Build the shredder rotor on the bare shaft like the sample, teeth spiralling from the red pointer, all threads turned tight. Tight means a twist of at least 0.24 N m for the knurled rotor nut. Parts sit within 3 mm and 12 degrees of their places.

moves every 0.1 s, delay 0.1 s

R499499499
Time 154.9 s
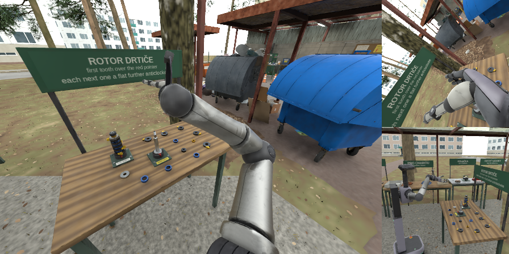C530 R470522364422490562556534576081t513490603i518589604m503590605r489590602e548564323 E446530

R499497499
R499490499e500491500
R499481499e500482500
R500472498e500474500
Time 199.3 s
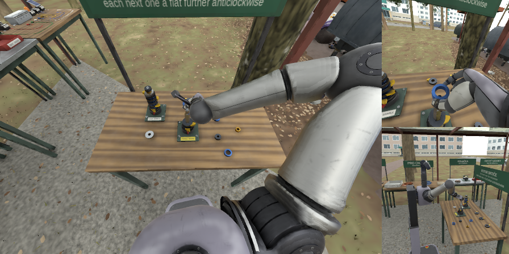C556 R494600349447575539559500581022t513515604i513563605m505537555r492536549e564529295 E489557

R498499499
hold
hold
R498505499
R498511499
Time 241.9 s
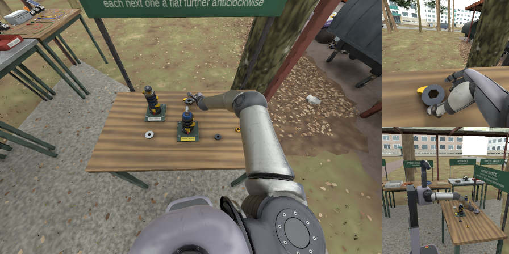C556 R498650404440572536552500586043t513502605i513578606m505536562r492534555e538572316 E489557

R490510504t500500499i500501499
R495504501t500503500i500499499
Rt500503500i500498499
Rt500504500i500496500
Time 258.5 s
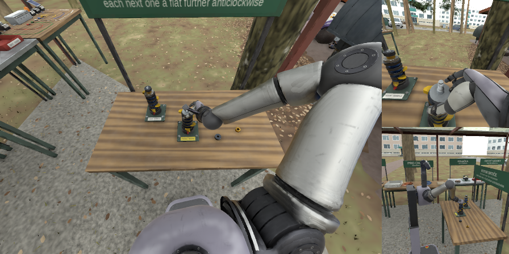C556 R494613349437573525537500593044t513501605i512578606m505536562r492534555e562530296 E489557

R504492498
R510486497500502500500
R520484496500506500500
R530489496500511499500t500503500i500497500
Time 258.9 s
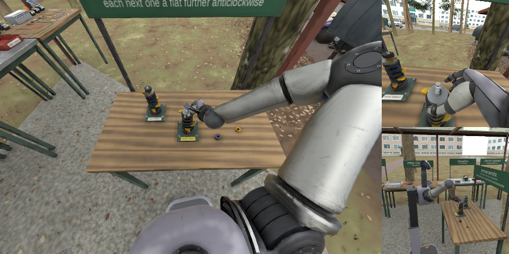C556 R497610348437573526539500592044t513501605i512578606m505536562r492534555e565528293 E489557

R542501498500517499500t500510500i500490500
R551513500500522499500t500504500i500497500m500500499
R557523499499525499500m500501500
R560529498499526499500t500502500i500497500
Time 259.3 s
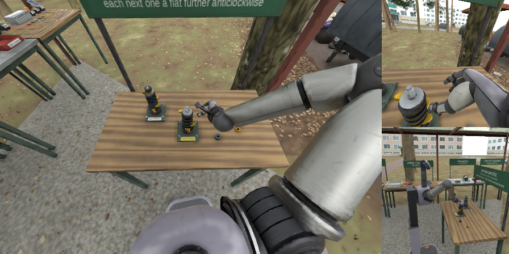C556 R514613349446574540559500580036t513506605i512573606m505536562r492534555e571529289 E489557

R560531494499525499500i500497500
R560531490500524499500
R560530485500524499500t500503500i500497500e524524496
R560530481500525499500e525524494
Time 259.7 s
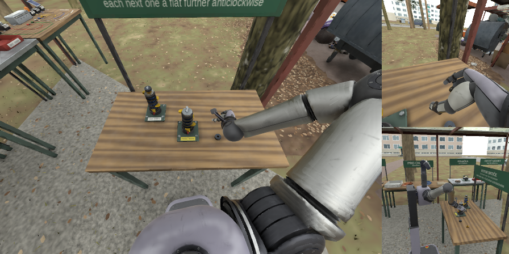C556 R536624346460574554580500559032t513509605i513569606m505537562r492534555e578536289 E489557

R559529478499526499500t500501500
R557528477499527499500t500503500i500497500
R551527479499526499500t500508499i501492499m500499498r500500499
R543526484500523499500t500501500i500501500m500499500r500500501
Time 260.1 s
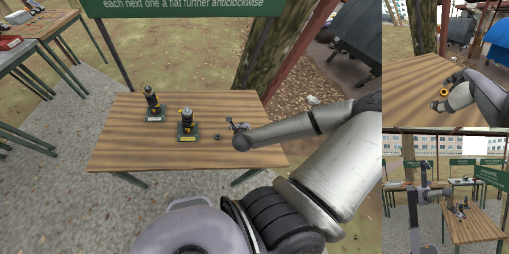C556 R557634339479575563595500531025t513513605i513564606m505537562r492534555e585544287 E489557

R530523492500517499500i500503500
R517519499500511500500m500500501r500500501
R507511502t500498500
hold
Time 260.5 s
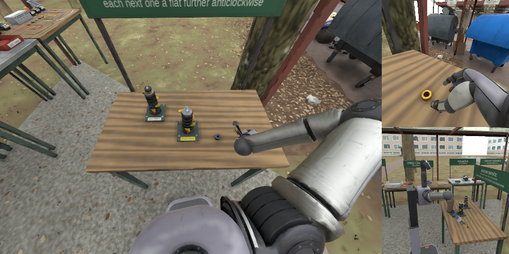C556 R566641337490575565599500516027t513512605i513567606m505536562r492534556e587550288 E489557

hold
hold
R498506505t500501500i500499500
R497513512t500506499i500495499m500500499r500500499
R496521519t500503500i500497500m500501500r500500499
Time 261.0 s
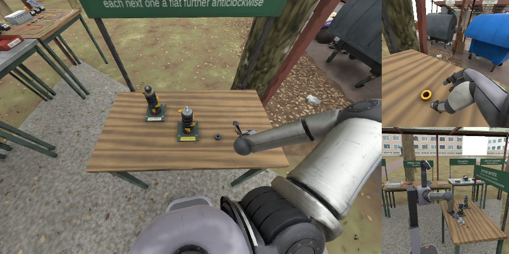C556 R566642339490575565599500515027t513512605i513567606m505536562r492534556e586552290 E489557

R496524522t500505500i500496500m500500499
R496523521t500499500i500501500m500500501r500500501
R496518516t500503500i500496500r500500501
R497511510t500504500i500495500
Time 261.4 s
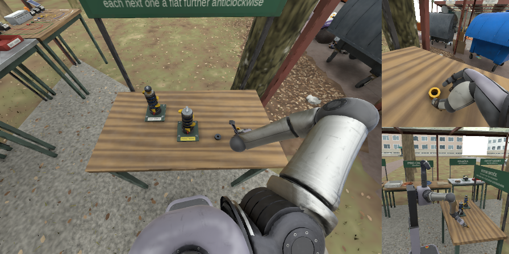C556 R565651346490575565599500515022t513515604i513564605m505536562r492534555e581558297 E489557

hold
Rt500504500i500495500
Rt500504500i500495500
Rt500504500i500495500
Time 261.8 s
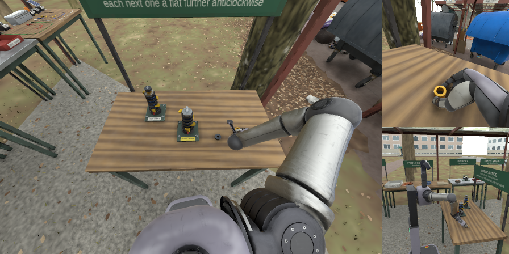C556 R564653348490575565599500515015t513519605i513558606m505536563r492534556e580559298 E489557

Rt499501499i500497499m500500499
Rt500506498i501494498m500500498r500500498
R499498499t500505499m500500497
R498489499i500496499m500500497r500500497
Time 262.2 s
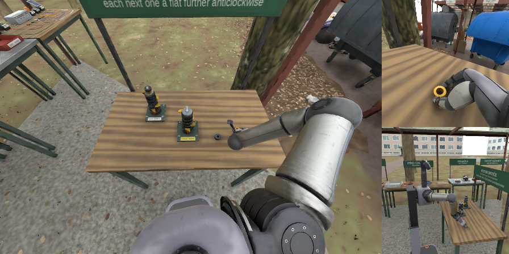C556 R564653348490575565599500515013t513520604i513556605m505537561r492534555e580559298 E489557

R496477499m500500497
R489461500500498500500r500500498
R480449499500497500500m500500498r500501498
R467444499500494500500e501468485
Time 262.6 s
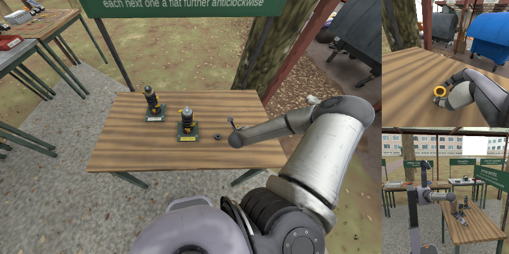C556 R562644348489575565599500517013t513520604i513556605m505537558r492534552e582551294 E489557

R457445499500492499500e495469490
R448449499500489499500
R444453500500488500500
R440457500500486500500t500506499i501495499
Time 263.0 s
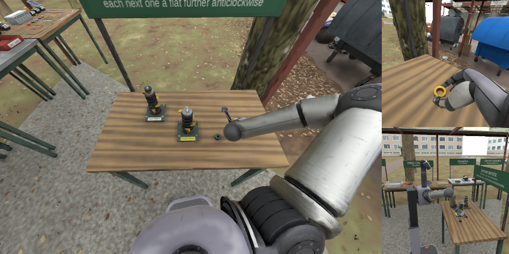C556 R547625348483575563596500527013t513520604i512556605m505537557r492535551e578541292 E489557

R439459500500484500500i501494499m500500499r500500499
R437462499500483500500t500507499
R436464500500483500500m500501498r500500498
R434467500500484500500
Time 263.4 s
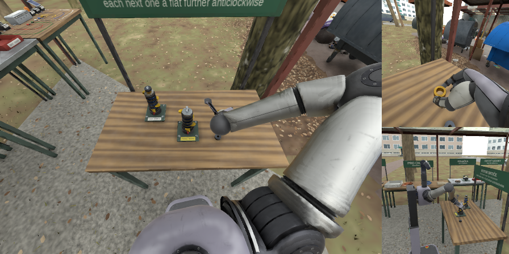C556 R525611348471575559590500544013t513521605i513556605m505537556r492535550e569532293 E489557

R434470502500486500500
R437475502500488500500
R443481501500490500500
R457490501500492501500
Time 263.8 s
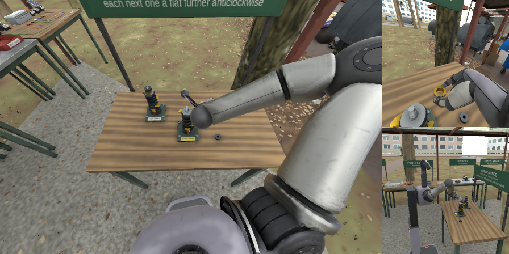C556 R505602348463576554582499557013t513521605i513556605m505538555r492535549e560527295 E489557

R471497500
R485501500t500505499i501495499
Rt500504499i500496499m500499501r500500501
hold
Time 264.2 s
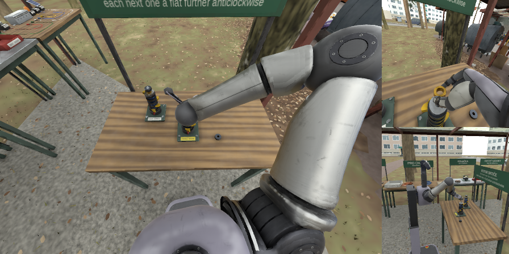C556 R493600348459575551578500562013t513521605i513556605m505538555r492535549e551525297 E489557

hold
R498502500500499500500i501496499m500500501r500500501
R497505500
R497507501
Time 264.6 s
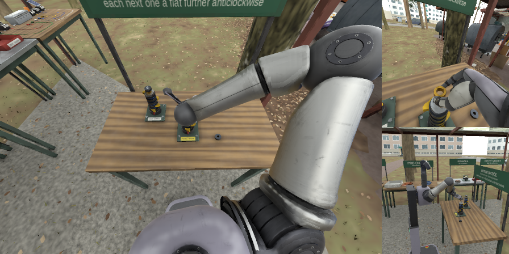C556 R493601349459575551578500563013t513521604i513556605m505537556r492535550e551526298 E489557

R498507500e498506506
R499507499
R499507499
R499508499
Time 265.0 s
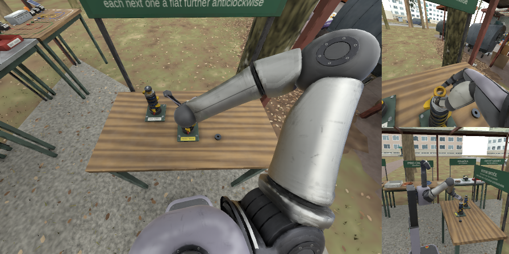C556 R492603349458575551578500563013t513520604i513556605m505537557r492535550e550528299 E489557

R500511499
R499512499
R499512499
R498512499
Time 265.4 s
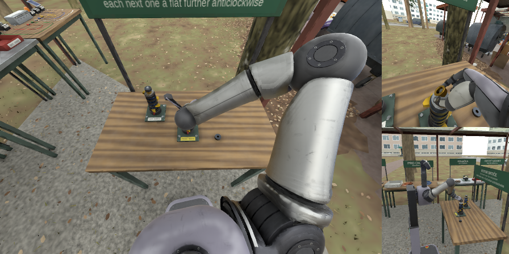C556 R492607349458575551578500563013t513521604i513557605m505537557r492535550e549529301 E489557

R499511499t500502500i500496500
R499507500t500501500i500499500
Rt500499500i500501500
Rt500498500i500503500
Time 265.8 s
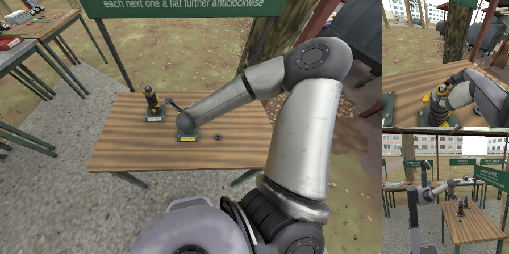C556 R492611349458575551578500563013t513521604i513557605m505537557r492535550e548531302 E489557

Rt500496500i500504500
Rt500495500i500505500
Rt500492500i500509500m500500503r500499502
Ri500507500m500500504r500499504
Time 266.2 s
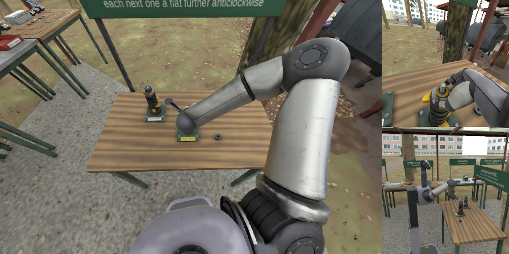C556 R492611349458575551578500563020t513517604i513562605m505537557r492535550e548531303 E489557

Rm500500504
Rm500500503r500500503
hold
hold
hold
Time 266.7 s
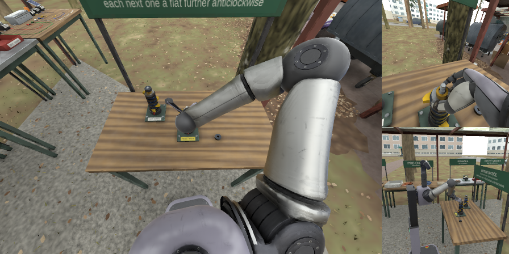C556 R492611349458575551578500563028t513511604i513568605m505537562r492534555e548531303 E489557

Rt500499500i500501500m500500501
Rt500495501i501507501m499501510
Rt500487501i504514501m499511529
Rt500482499i505515499m499537539
Rt500484498i505513498m501548531
Ri504508498m501539518
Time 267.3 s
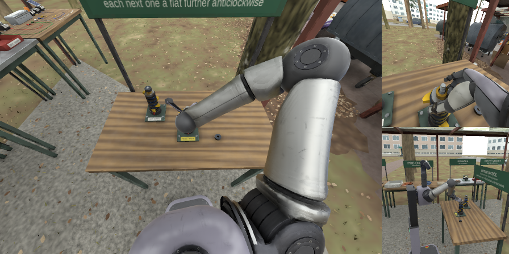C556 R493610349459575551578500563056t513497605i517582606m504549592r492534555e548531303 E489557

Ri502505499m501535508
Rm500513500
hold
R502494495
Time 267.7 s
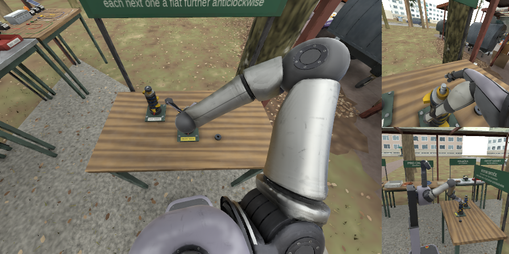C556 R492611349459576551578500563081t512490603i520589604m505589606r492534555e548531302 E489557

R506487493500499499500
R512483492498497498500
R520484490495495496500
R530494489492491493500t500508501i500492501m500491500
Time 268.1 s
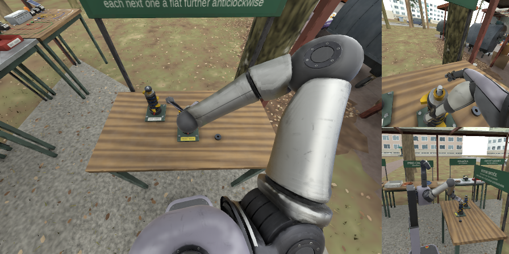C556 R495607347459577549576500565081t512490603i520589604m505590606r492534555e554528298 E489557

R541507489490487489500t500511501i500488501m500488500
R548520489488484486500t500514501i500487501m500489500
R553529490487483484500t500511500i500490500m500489500
R555535489486482483500t500504500i500499500m500498500e539512479
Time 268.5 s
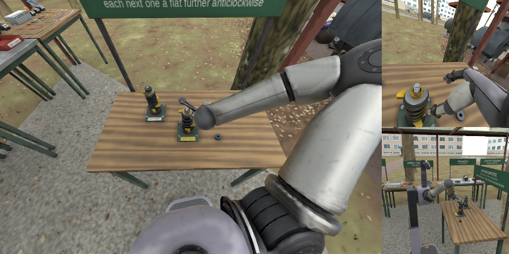C556 R510610343463587533565499576062t513502605i520576606m505578606r492534555e568528291 E489557

R555538489487481482500t500503500i500499500m500498500
R554540488489479481500t500503500m500499500
R554540488490478480500t500508500i500497500m500496499r500500498
R549540488491478480500t500500499i500501500m500500499r500500501
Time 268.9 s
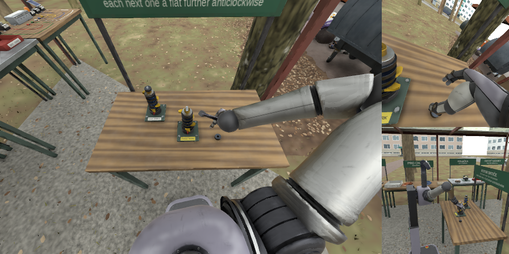C556 R530624339478597512545500589054t513507605i520574606m505574606r492534555e578532285 E489557

R540538490493479482500t500504500i500498500m500497500r500500499
R527534492495483485500t500497500m500499500r500500501
R513527496497488490500
R503518498499493494500
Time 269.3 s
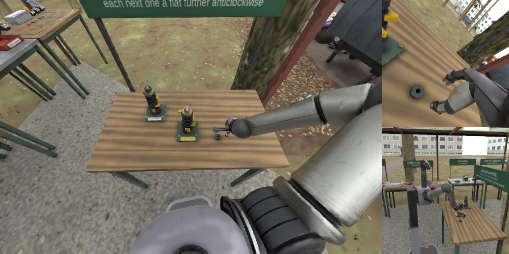C556 R544637335497600500523500597050t513509604i519572606m505571605r492534555e579535287 E489557

R498509500
hold
hold
hold
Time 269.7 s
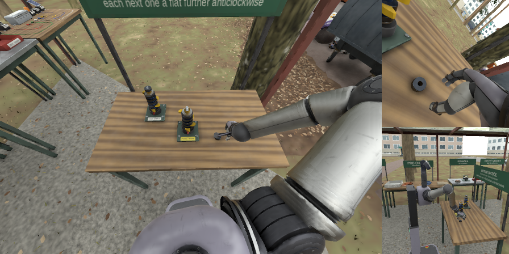C556 R544641335500600500519500598051t513508604i519571606m505571605r492534555e578536289 E489557

R494506500t500503500i500497500m500497500
R488513502500501500500t500504500i500499500m500498500
R481521503t500502500i500498500m500498500
R477525504t500504500m500498500e488525526
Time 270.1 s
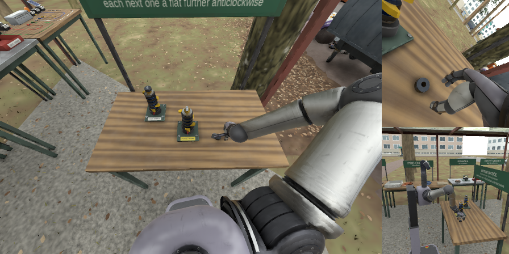C556 R541645336500600500519500598047t513510604i519570606m505569605r492534555e576540294 E489557

R477523504t500509499i500496499m500495499r500500498e487524524
R482518503t500503500i500497500m500496500r500499500
R489511501t500504500i500495500m500496500r500500501
Rt500503500i500495500m500496501r500500501
